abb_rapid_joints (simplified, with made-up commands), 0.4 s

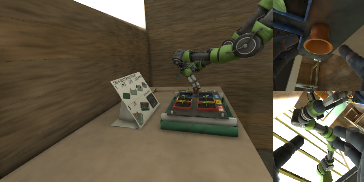R joints 36 35 34 110 -105 126, 573 -316 248, -4 100 -6, -73 -7 -68, 44, tips 0 -31 145, 12 30 146, -12 30 146. L joints -24 32 59 44 -85 139, 520 -98 128, -47 -7 -88, 26 -96 -6, 63, tips 0 41 146, 12 -39 147, -12 -39 147. Torso joints 736. Base. Camera 484 957 356, 40 -89 -22, -92 -39 -9
T_ROB_R: MoveAbsJ [35.6,34.8,34.3,109.6,-104.6,125.6], v10, fine, tool0;
T_ROB_R: g_MoveTo 44.5;
T_ROB_R: Set_thumb [0.0,-31.3,145.1];
T_ROB_R: Set_index [11.5,30.4,146.3];
T_ROB_R: Set_middle [-11.5,30.1,146.4];
T_ROB_L: MoveAbsJ [-24.0,31.9,59.5,44.1,-85.3,138.8], v10, fine, tool0;
T_ROB_L: g_MoveTo 63.1;
T_ROB_L: Set_thumb [0.0,40.9,145.8];
T_ROB_L: Set_index [11.5,-39.3,146.6];
T_ROB_L: Set_middle [-11.5,-39.2,146.9];
Set_torso [736.4];
Set_base [0.0,0.0,0.0];

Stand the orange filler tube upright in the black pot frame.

T_ROB_R: g_MoveTo 44.3;
T_ROB_R: Set_thumb [0.0,-30.6,145.0];
T_ROB_R: Set_index [11.5,30.5,146.2];
T_ROB_R: Set_middle [-11.5,29.9,146.3];
T_ROB_L: MoveAbsJ [-21.1,29.0,77.3,44.2,-96.2,149.1], v200, fine, tool0;
T_ROB_L: g_MoveTo 63.8;
T_ROB_L: Set_index [11.5,-39.5,146.6];
T_ROB_L: Set_middle [-11.5,-40.2,146.9];
Set_base [0.0,0.1,0.0];
